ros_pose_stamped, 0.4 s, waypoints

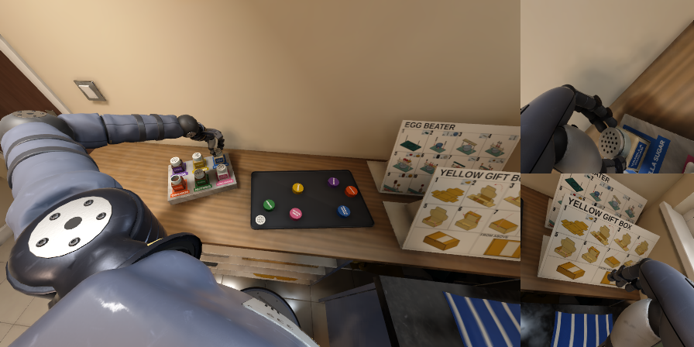R 378 -381 370, 0 0 -100, 100 0 0, 96, tips 15 -12 123, 21 106 124, 4 106 125, -13 107 122, -28 104 102. L 490 523 101, 0 0 -100, -97 -25 -1, 36, tips 15 -20 125, 24 -69 126, 7 -71 125, -10 -43 56, -22 -42 51. Base. Head 34 50. Camera 114 42 635, 53 35 -77, 55 -83 0
right_pose: {position: {x: 0.3785, y: -0.3809, z: 0.3697}, orientation: {x: -0.707, y: -0.707, z: 0.000, w: 0.000}}
right_gripper: {position: 0.0960}
right_thumb: {thumb_x: 0.0149, thumb_y: -0.0120, thumb_z: 0.1231}
right_index: {index_x: 0.0211, index_y: 0.1056, index_z: 0.1242}
right_middle: {middle_x: 0.0040, middle_y: 0.1063, middle_z: 0.1253}
right_ring: {ring_x: -0.0125, ring_y: 0.1067, ring_z: 0.1216}
right_little: {little_x: -0.0282, little_y: 0.1044, little_z: 0.1022}
left_pose: {position: {x: 0.4899, y: 0.5227, z: 0.1008}, orientation: {x: -0.792, y: 0.611, z: -0.001, w: 0.003}}
left_gripper: {position: 0.0355}
left_thumb: {thumb_x: 0.0148, thumb_y: -0.0196, thumb_z: 0.1248}
left_index: {index_x: 0.0240, index_y: -0.0689, index_z: 0.1256}
left_middle: {middle_x: 0.0068, middle_y: -0.0714, middle_z: 0.1255}
left_ring: {ring_x: -0.0102, ring_y: -0.0425, ring_z: 0.0561}
left_little: {little_x: -0.0217, little_y: -0.0418, little_z: 0.0507}
base: {forward: 0.0000, left: 0.0000, turn_left: 0.000}
head: {pan: 0.585, tilt: 0.879}

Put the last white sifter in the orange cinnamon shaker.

right_pose: {position: {x: 0.3784, y: -0.3807, z: 0.3698}, orientation: {x: -0.707, y: -0.707, z: 0.000, w: 0.000}}
left_pose: {position: {x: 0.4889, y: 0.5227, z: 0.1022}, orientation: {x: -0.792, y: 0.610, z: -0.001, w: 0.003}}
left_gripper: {position: 0.0418}
left_thumb: {thumb_x: 0.0148, thumb_y: -0.0176, thumb_z: 0.1248}
left_index: {index_x: 0.0240, index_y: -0.0753, index_z: 0.1255}
left_middle: {middle_x: 0.0068, middle_y: -0.0750, middle_z: 0.1255}
left_ring: {ring_x: -0.0100, ring_y: -0.0406, ring_z: 0.0640}
left_little: {little_x: -0.0210, little_y: -0.0396, little_z: 0.0571}
head: {pan: 0.584, tilt: 0.879}
